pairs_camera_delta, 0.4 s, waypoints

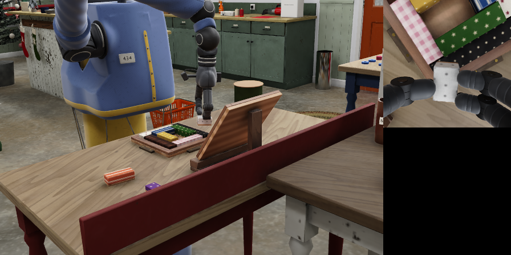R 44 -38 1491, -3 95 31, -11 -31 95, 23, tips 0 -25 160, 15 21 160, -15 21 160. Base. Camera 524, -4 -95 -32

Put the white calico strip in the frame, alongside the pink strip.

position x=-57 y=+10 z=-18 rotation rx=-2.0 ry=-24.3 rz=-5.5 grip=-15 thumb thumb_x=+0 thumb_y=+10 thumb_z=-5 index index_x=+0 index_y=-8 index_z=-3 middle middle_x=+0 middle_y=-8 middle_z=-3 | base forward=+0 left=+0 turn_left=+0.0
